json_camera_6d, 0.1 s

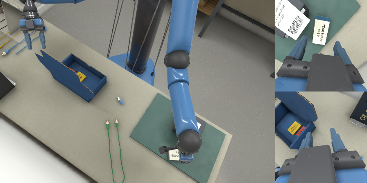R -484 -217 909, 8 97 24, -97 13 -20, 50. L 196 259 814, 12 43 89, -4 90 -43, 76. Base. Camera 1754, 13 -43 -89
{"right": {"position": [-0.484, -0.217, 0.909], "rotation": [0.220, 0.222, -0.950, -0.973, 0.127, -0.195], "gripper": 0.050}, "left": {"position": [0.196, 0.259, 0.814], "rotation": [0.991, -0.015, -0.131, -0.043, 0.902, -0.430], "gripper": 0.076}, "base": [0.000, 0.000, 0.000]}

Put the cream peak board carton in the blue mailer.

{"right": {"position": [-0.485, -0.218, 0.909], "rotation": [0.219, 0.221, -0.950, -0.973, 0.127, -0.195], "gripper": 0.050}, "left": {"position": [0.196, 0.259, 0.815], "rotation": [0.991, -0.017, -0.136, -0.044, 0.899, -0.435], "gripper": 0.076}, "base": [0.000, 0.000, 0.000]}
